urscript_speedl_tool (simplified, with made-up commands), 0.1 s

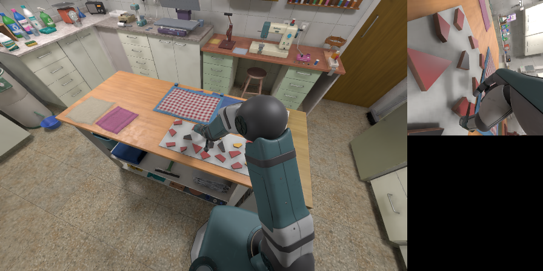R 1 693 541, 28 85 44, -82 -2 57, 31, tips 15 15 125, 15 79 125, 6 43 75. Base. Head 19 53. Camera 733, 0 80 60, 100 0 0

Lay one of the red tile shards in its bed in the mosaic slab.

speedl(in_tool([-0.007, -0.004, 0.010, 0.03, 0.11, 0.10]), a=5)
rq_move(176)
set_thumb([0.000, 0.000, 0.000])
set_index([0.000, 0.000, 0.000])
set_middle([0.000, 0.000, 0.000])
set_base([0.000, 0.000, 0.00])
set_head([0.00, 0.00])
